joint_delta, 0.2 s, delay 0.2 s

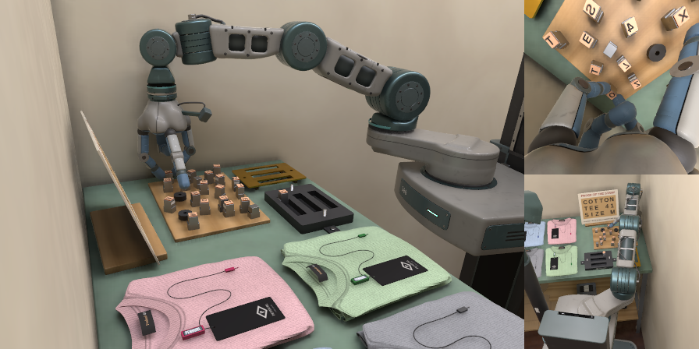R joints 49 -50 59 39 0 82 -15, 701 -112 39, 0 0 -100, 96 29 0, 13, tips 0 -16 158, 126 0 136, 0 16 158, 23 0 98. Torso joints 542. Base. Camera 650 702 353, -18 -91 -37, -98 19 2

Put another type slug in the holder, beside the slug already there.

R498502497499500504500487t500504499i500500500m500495497r500500500 B500500500
